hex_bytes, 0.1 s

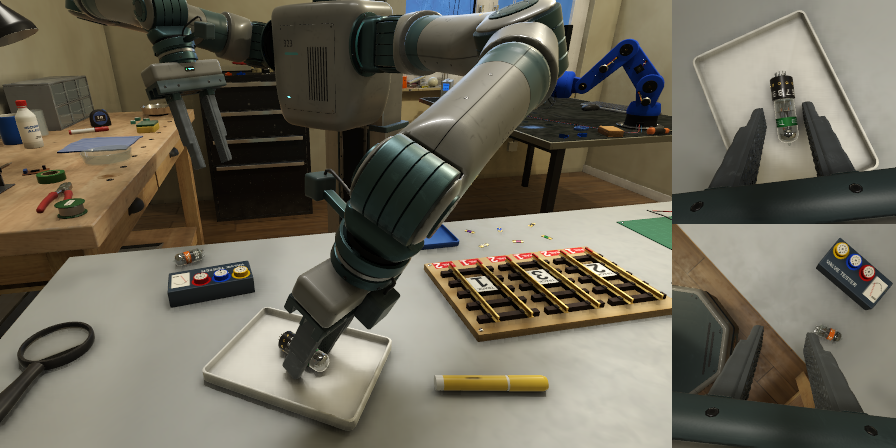R -227 193 742, 25 95 -19, -65 2 -76, 45. L -37 341 397, -35 89 30, 64 0 77, 41. Camera 363, -1 40 92, 100 2 0

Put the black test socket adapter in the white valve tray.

800800800800800800A628197FE7BC800800800AEB
